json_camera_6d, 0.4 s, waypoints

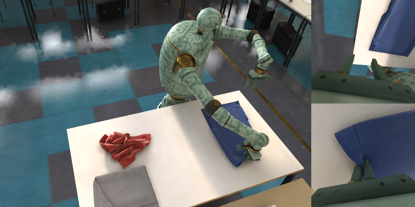R 521 310 1618, -8 57 82, -31 -79 53, 8. L 641 -117 1883, -21 73 65, -92 6 -38, 50. Base. Camera 2150, 4 -71 -70
{"right": {"position": [0.521, 0.310, 1.618], "rotation": [-0.947, 0.208, -0.244, -0.309, -0.793, 0.525], "gripper": 0.008}, "left": {"position": [0.641, -0.117, 1.883], "rotation": [0.317, 0.677, -0.664, -0.924, 0.065, -0.376], "gripper": 0.050}, "base": [0.000, 0.000, 0.000]}

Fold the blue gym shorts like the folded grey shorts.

{"right": {"position": [0.519, 0.310, 1.623], "rotation": [-0.947, 0.202, -0.250, -0.306, -0.805, 0.509], "gripper": 0.006}, "left": {"position": [0.642, -0.117, 1.883], "rotation": [0.317, 0.677, -0.664, -0.924, 0.065, -0.376], "gripper": 0.050}, "base": [0.000, 0.000, 0.000]}
